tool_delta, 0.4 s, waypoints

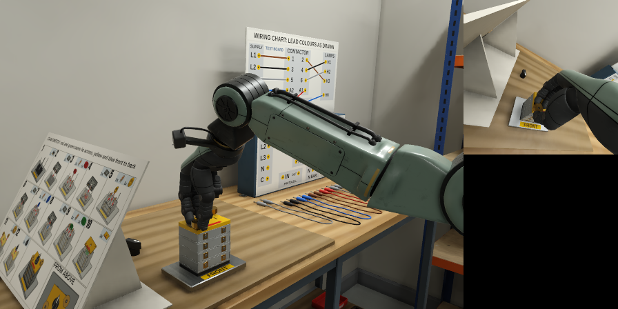R -58 256 685, -1 100 0, -44 0 90, 16, tips 19 39 148, 31 74 149, 7 73 149, -14 52 67. Base. Camera 399, 0 19 98, 100 -2 0

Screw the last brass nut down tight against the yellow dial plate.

R500501500500499569485t503511497i499494498m500496498r500499501 B500500500
